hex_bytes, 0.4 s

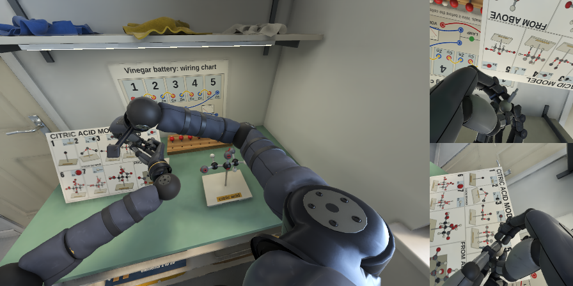R -288 308 396, -12 91 40, -93 -25 27, 31, tips 14 24 124, 23 69 125, 6 70 125, -10 41 62, -21 39 57. L -284 317 399, -80 -46 37, -14 -47 -87, 14, tips 15 -30 124, 24 -60 126, 6 -59 125, -10 -42 57, -22 -42 52. Base. Head -42 38. Camera 584, 0 62 78, 100 0 0

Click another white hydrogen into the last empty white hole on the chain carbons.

7F77FD6EA800800800AE780080080080080080080080080080080D80B7FD80080C800800800800800800FFF800800800800800800800800800800800800800800800800800800800800
